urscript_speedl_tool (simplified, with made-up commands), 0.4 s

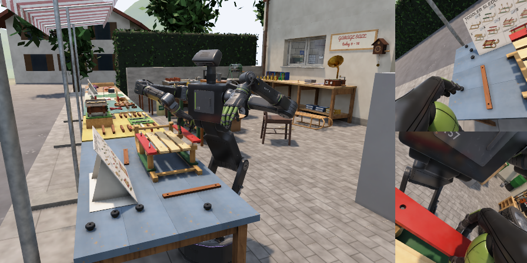R -73 407 1566, 1 100 -1, 93 -1 36, 39, tips 15 16 124, 24 70 125, 6 70 125, -10 42 56, -22 42 51. L 158 281 1272, 0 100 0, 69 0 72, 96, tips 15 12 123, 21 -106 124, 4 -106 125, -13 -107 122, -28 -104 102. Base. Camera 592, 0 25 97, 100 0 0

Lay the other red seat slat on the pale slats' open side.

right: speedl(in_tool([-0.001, -0.001, 0.068, -0.01, -0.02, -0.02]), a=5)
right: rq_move(189)
right: set_thumb([0.000, 0.000, 0.000])
right: set_index([0.000, 0.000, 0.000])
right: set_middle([0.000, 0.000, 0.000])
right: set_ring([0.000, 0.000, 0.000])
right: set_little([0.000, 0.000, 0.000])
left: speedl(in_tool([0.000, 0.000, 0.000, 0.00, 0.00, 0.00]), a=5)
left: rq_move(0)
left: set_thumb([0.000, 0.000, 0.000])
left: set_index([0.000, 0.000, 0.000])
left: set_middle([0.000, 0.000, 0.000])
left: set_ring([0.000, 0.000, 0.000])
left: set_little([0.000, 0.000, 0.000])
set_base([0.000, 0.000, 0.000])
